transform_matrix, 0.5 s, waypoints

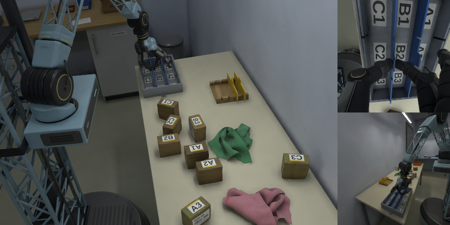R 388 601 85, 13 2 -99, 98 12 13, 0, tips 0 -11 175, 30 99 175, 0 9 177, -30 94 176. Camera 502 -1017 1019, -3 79 -61, 100 -4 -9
matrix: -0.123 0.984 0.131 0.388 0.992 0.121 0.020 0.601 0.004 0.132 -0.991 0.085; gripper: 0.000; thumb: 0.000 -0.011 0.175; index: 0.030 0.099 0.175; middle: 0.000 0.009 0.177; ring: -0.030 0.094 0.176

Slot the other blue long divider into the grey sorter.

matrix: -0.123 0.984 0.131 0.388 0.992 0.121 0.021 0.600 0.004 0.133 -0.991 0.072; thumb: 0.000 0.013 0.161; middle: 0.000 -0.028 0.154
